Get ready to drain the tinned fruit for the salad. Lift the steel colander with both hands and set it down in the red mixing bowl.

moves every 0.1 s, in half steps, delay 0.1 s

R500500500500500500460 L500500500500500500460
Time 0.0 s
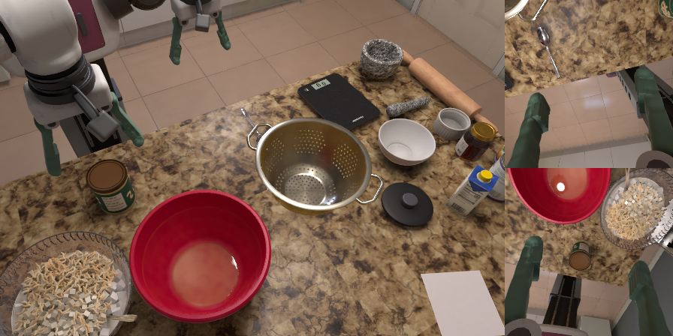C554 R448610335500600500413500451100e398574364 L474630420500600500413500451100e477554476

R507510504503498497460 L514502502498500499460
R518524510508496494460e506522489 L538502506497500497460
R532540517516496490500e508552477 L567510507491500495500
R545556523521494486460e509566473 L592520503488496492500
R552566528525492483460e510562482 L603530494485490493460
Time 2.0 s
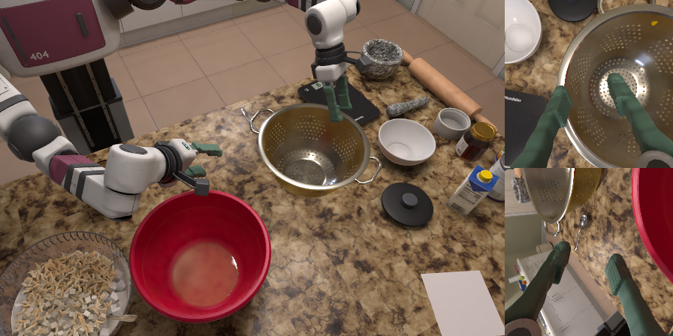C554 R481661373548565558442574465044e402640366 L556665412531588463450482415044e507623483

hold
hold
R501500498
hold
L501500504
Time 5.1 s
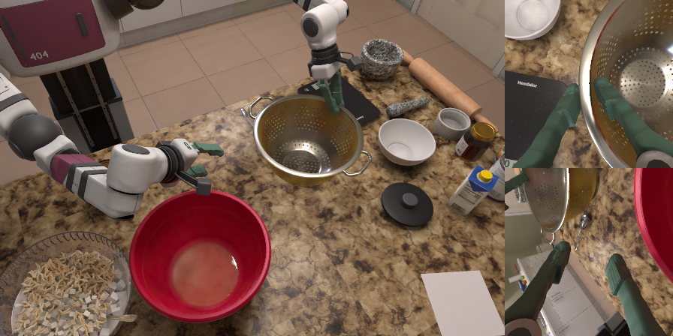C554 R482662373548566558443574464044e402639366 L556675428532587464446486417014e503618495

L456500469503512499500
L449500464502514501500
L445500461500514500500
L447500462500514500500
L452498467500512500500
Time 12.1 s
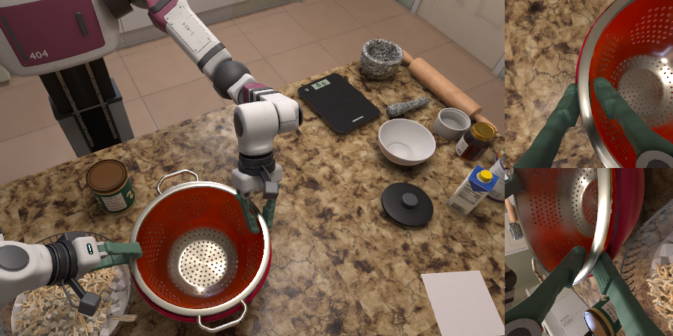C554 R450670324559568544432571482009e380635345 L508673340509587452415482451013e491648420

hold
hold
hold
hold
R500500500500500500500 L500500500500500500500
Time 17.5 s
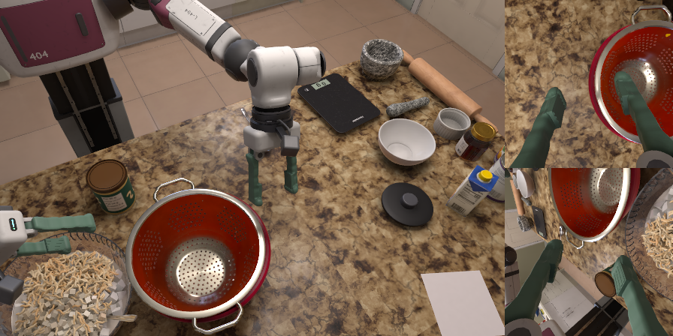C554 R435643320558569544431569481060e370628339 L513646343509587452415481451059e497631418

done
